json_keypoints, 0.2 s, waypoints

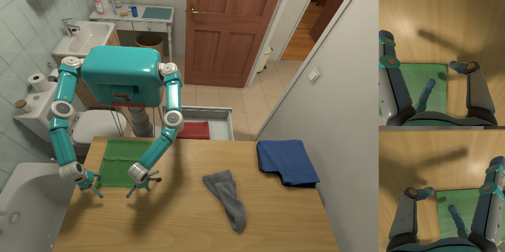R 596 -100 874, -6 6 -100, -70 71 9, 42, tips 0 -28 123, 96 0 109, 0 28 123, -96 0 109. L 589 166 875, -6 -6 -100, 70 71 -9, 43, tips 0 28 123, 96 0 108, 0 -28 123, -96 0 108. Base. Camera 884 380 1881, -57 2 -82, -3 100 4
{"right": {"points": [603.7, -107.4, 994.0, 617.8, -122.1, 871.7, 574.3, -78.1, 877.1], "thumb": [0.0, -27.7, 123.2], "index": [96.1, 0.0, 108.7], "middle": [0.0, 27.8, 123.2], "ring": [-96.3, 0.0, 108.5]}, "left": {"points": [596.4, 173.1, 994.8, 610.8, 187.9, 872.5, 567.2, 143.4, 877.9], "thumb": [0.0, 27.9, 123.4], "index": [95.9, 0.0, 108.3], "middle": [0.0, -28.1, 123.0], "ring": [-96.0, 0.0, 108.4]}, "base": [0.0, 0.0, 0.000]}

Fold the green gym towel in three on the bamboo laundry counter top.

{"right": {"points": [605.7, -103.3, 980.3, 620.1, -118.2, 858.0, 576.2, -73.9, 863.5], "thumb": [0.0, -28.0, 123.6], "index": [96.4, 0.0, 108.5], "middle": [0.0, 28.3, 123.3], "ring": [-96.2, 0.0, 108.6]}, "left": {"points": [593.5, 172.1, 982.2, 608.6, 187.0, 860.1, 565.5, 142.3, 865.1], "thumb": [0.0, 28.1, 123.3], "index": [95.9, 0.0, 108.6], "middle": [0.0, -28.2, 123.1], "ring": [-95.4, 0.0, 109.0]}, "base": [-0.1, 0.0, 0.000]}
